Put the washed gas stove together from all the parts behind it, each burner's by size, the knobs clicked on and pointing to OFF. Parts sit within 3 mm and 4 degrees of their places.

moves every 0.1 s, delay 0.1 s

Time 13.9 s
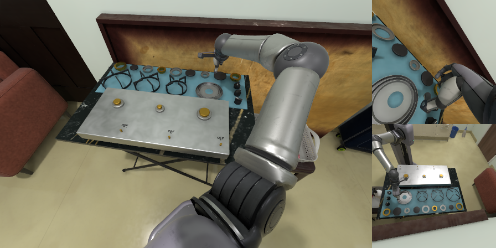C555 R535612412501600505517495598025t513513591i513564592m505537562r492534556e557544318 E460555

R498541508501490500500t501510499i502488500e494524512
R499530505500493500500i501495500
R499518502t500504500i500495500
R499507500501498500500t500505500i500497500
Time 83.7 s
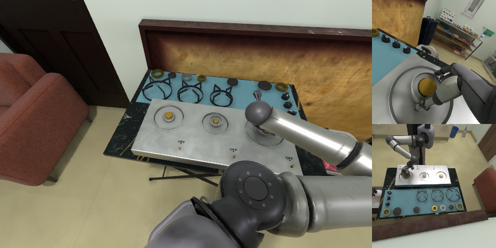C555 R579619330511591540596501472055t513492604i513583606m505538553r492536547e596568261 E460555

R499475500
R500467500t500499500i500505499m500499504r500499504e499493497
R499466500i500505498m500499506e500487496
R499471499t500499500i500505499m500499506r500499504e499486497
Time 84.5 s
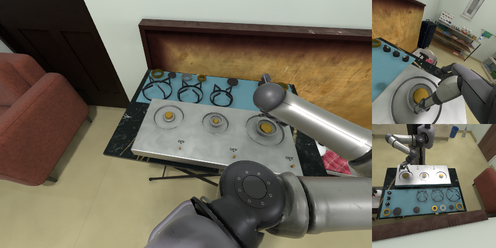C555 R579604330511591540596501472060t513490603i513589604m505537561r492534554e596564259 E460555

hold
hold
B505504500
B514512500
B525521500
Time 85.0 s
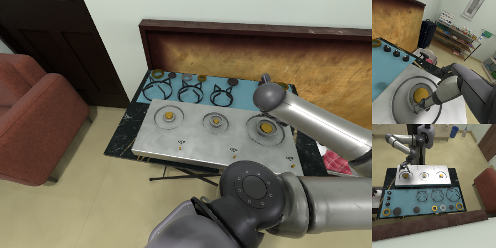C555 R579604330511591540596501472060t513490603i513589604m505537562r492534556e595564260 E460555

B534529500
B541534500
B545538500
B547540500
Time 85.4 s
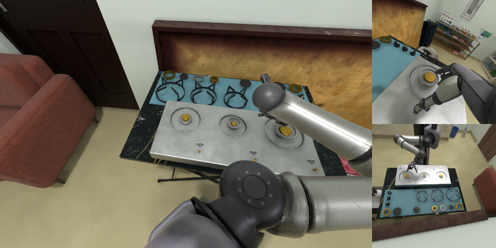C555 R579604330511591540596501472060t513490603i513589604m505537562r492534556e599564259 E460555

B547541500
B545539500
B541535501
B535529501
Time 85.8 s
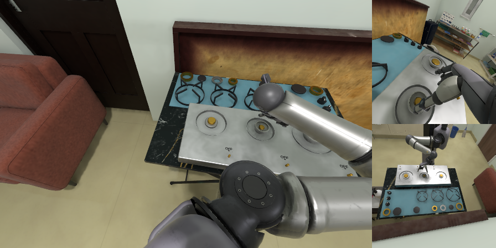C555 R579603330511591540596501472060t513490603i513589604m505537562r492534556e599564259 E460555

B526521500
B516513500
B507506500
hold
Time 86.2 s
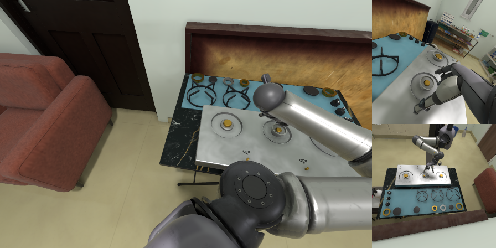C555 R580604330511591539596500472060t513490603i513589604m505537562r492534556e597564259 E460555

hold
hold
hold
hold
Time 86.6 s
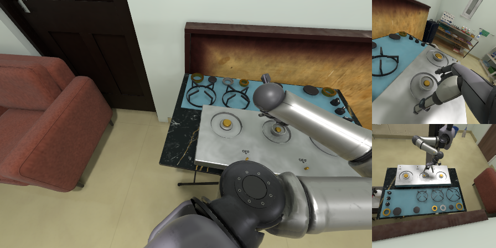C555 R579604330511591540596501472060t513490603i513589604m505537562r492534556e596564259 E460555

hold
hold
R498494508500498500500t500504501i500496501e499493506
R496490517500495500500e498486512
R493492533500491500500t500504501
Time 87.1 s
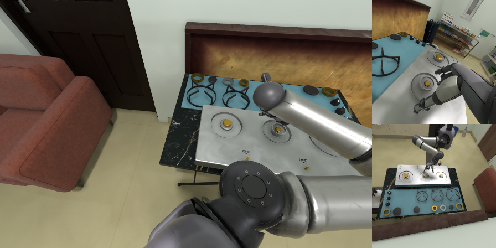C555 R579603332510591540596501473057t513492604i513587605m505537562r492534556e596564260 E460555

R490497545500488500500i500498500
R489502554500485499500
R489505557500484499500
R489508558500484499500
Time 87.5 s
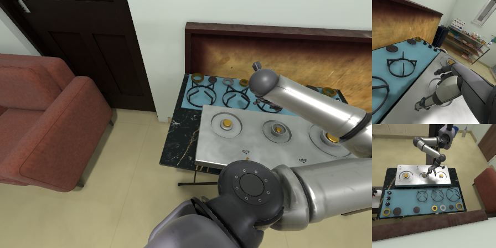C555 R576602348504591540599501488053t513494605i513584605m505537562r492534556e595561271 E460555

R488510558501484500500
R488512558501484500500
R489513557501484500500
R489514557501484500500
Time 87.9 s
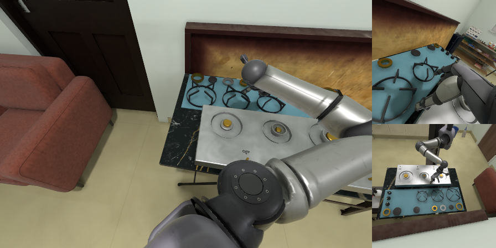C555 R572606369496591540600501508053t513494605i513584605m505537562r492534556e592563285 E460555

R489515557501484499500
R489516557501484499500
R490516557501484499500
R490517556500484500500
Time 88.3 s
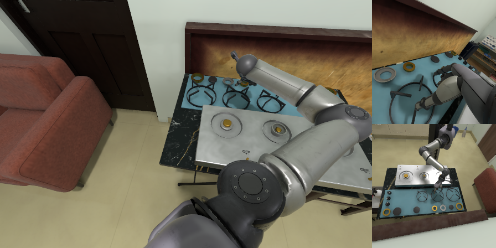C555 R568612390489591539596500527053t513494605i513584605m505537562r492534556e586567297 E460555

R490518556500484500500
R489520555501485500500
R490521553501485500500
R491521547501487499500
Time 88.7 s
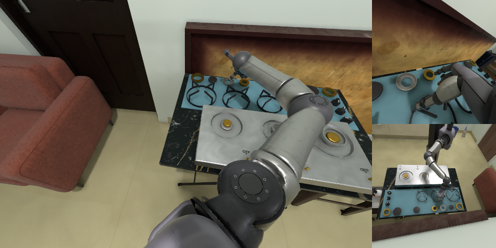C555 R564619410481592535589501545053t513494605i513584605m505537562r492534556e577571310 E460555

R493520540501489499500
R495518528501492500500
R497515517501495500500
R499509508
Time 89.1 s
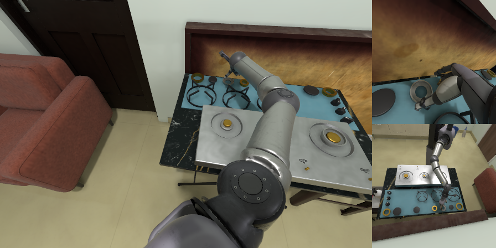C555 R561627423477592533582501557053t513494605i513584605m505537562r492534556e565576320 E460555

hold
hold
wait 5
R500499498
hold
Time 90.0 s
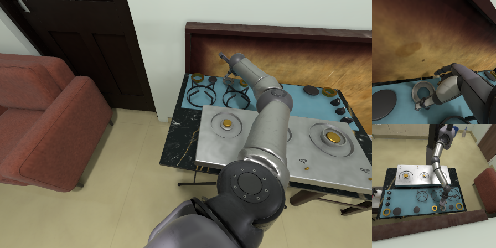C555 R561628425477591533582500558053t513494605i513584605m505537562r492534556e562577322 E460555

hold
hold
R499505499
R499512499500501500500
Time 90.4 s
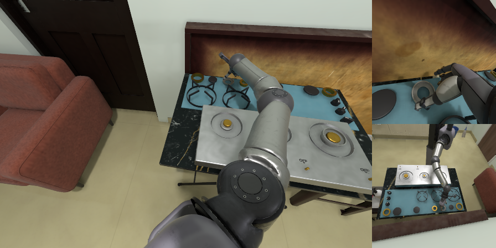C555 R561628424477591533582500558053t513494605i513584605m505537562r492534556e562577321 E460555

R499517500
R499517500501501500500
R500515499
R500513499
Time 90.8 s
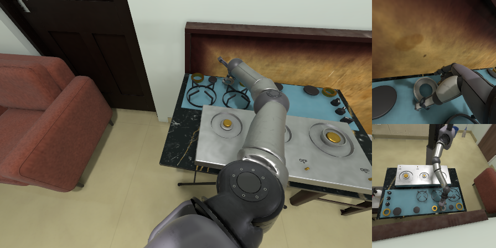C555 R561635425477591534582500557053t513494605i513584605m505537562r492534556e560579322 E460555

R500510499
R499507499
R499504499
hold
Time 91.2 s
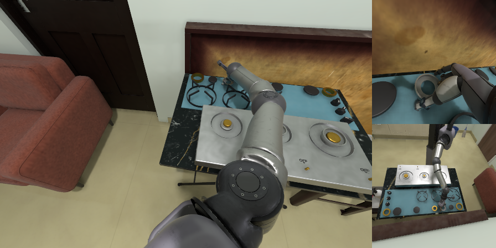C555 R561638425477591534582500557053t513494605i513584605m505537562r492534556e559580323 E460555

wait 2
R500498499t500504500i500494501
R500498499500499500500t500505500i500493501
hold
Rt500504500i500496500
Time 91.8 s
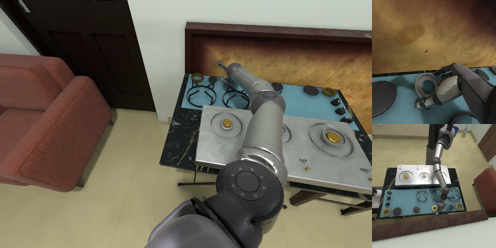C555 R561639425477591534582500557048t513498605i513579606m505537562r492534556e559580323 E460555

Rt500504500i500497500
Rt500505500i500497500
Ri500497500
Rt500511501i500489501m500500498r500500498
Rt501518500i501482499m500500497
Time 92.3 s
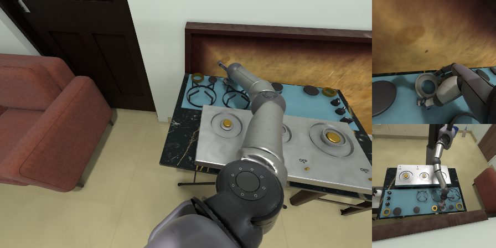C555 R561639425477591534582500557043t513501604i513576605m505537562r492534556e559580323 E460555

Rt501519500i501481499r500500497
Ri501481499m500500497
R499498499t501519499m500500497r500500498
R499492499r500500498
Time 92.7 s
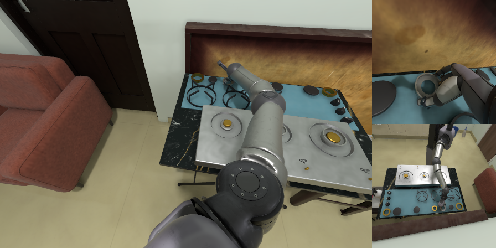C555 R561639425477591534582500557041t513502605i513575606m505537559r492534553e559580323 E460555

R499485498m500500497r500500498
R499473495500498500500
R498464491500496499500m500500498r500500498
R497457481500490500500m500500498r500500498
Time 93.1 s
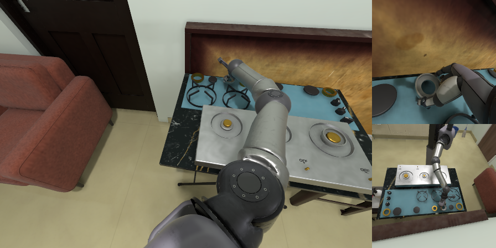C555 R561633424476591533581500558041t513502605i512575606m505537555r492534551e561578322 E460555

R494457470500485500500
R492462462500481500500
R491469459500479500500m500501499r500501499
R490476458499478500500
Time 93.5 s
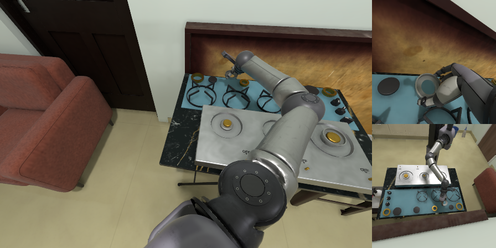C555 R559618414471591529569499572041t513502605i512575606m505537554r492534549e574572312 E460555

R490482458499477500500e527486464
R490486459500477500500e523487466
R490488459500478501500r499501499e520486466
R490490459500478501500e517491468
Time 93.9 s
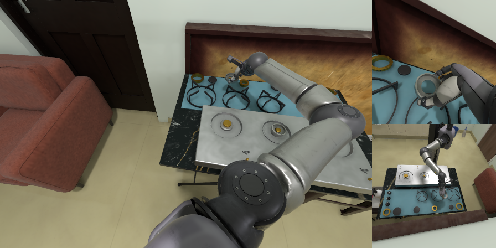C555 R556613399465592519547499588041t513502605i512575606m505538553r492535548e585568299 E460555

R490491459499478500500
R490493459500478500500
R490495459500478500500
R489496459500478501500
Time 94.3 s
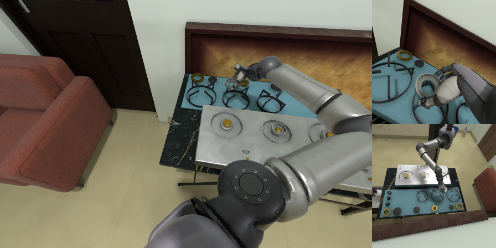C555 R552609384461592509522499598041t513502605i512575606m505538553r491536547e591565287 E460555

R489497459499478500500
R489498459499478500500
R490499459499478500500
R489500459500478501500
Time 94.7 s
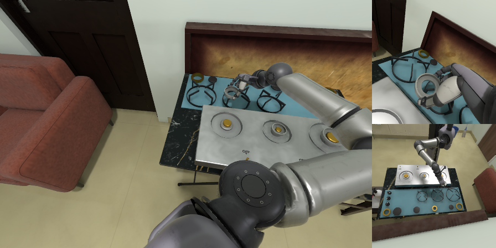C555 R549608368460592498495500600041t513502605i512575606m505538553r491536547e594565277 E460555

R489501459500478501500
R489502460500478500500
R489503460499478500500
R489505461499478500500
